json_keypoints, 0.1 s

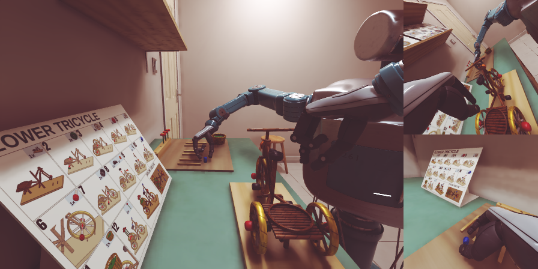R 381 -498 836, 29 50 -82, 87 -50 0, 16, tips 15 25 124, 15 69 125, 6 43 74. L 577 -65 996, 0 -26 -97, 26 93 -25, 0, tips 15 -37 124, 16 -57 126, 6 -44 74. Base. Camera 923 10 1121, -69 -67 -25, -69 72 -1
{"right": {"points": [346.3, -557.9, 933.9, 365.3, -489.1, 835.7, 396.8, -507.3, 835.8], "thumb": [15.4, 24.8, 124.0], "index": [15.3, 68.9, 125.4], "middle": [6.4, 43.4, 74.0]}, "left": {"points": [576.6, -34.7, 1111.6, 579.8, -56.0, 993.1, 574.6, -74.7, 998.1], "thumb": [15.4, -36.8, 124.2], "index": [15.9, -56.5, 125.9], "middle": [6.2, -43.5, 74.2]}, "base": [0.0, 0.0, 0.000]}

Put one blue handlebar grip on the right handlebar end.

{"right": {"points": [346.7, -556.9, 927.9, 365.5, -488.1, 829.7, 397.3, -506.4, 829.8], "thumb": [15.5, 25.1, 124.0], "index": [15.2, 67.9, 125.5], "middle": [6.3, 43.7, 74.0]}, "left": {"points": [576.6, -34.6, 1111.7, 579.7, -56.0, 993.2, 574.6, -74.7, 998.1], "thumb": [15.3, -36.9, 124.2], "index": [15.4, -56.5, 125.3], "middle": [6.2, -43.6, 73.6]}, "base": [0.1, 0.1, 0.000]}
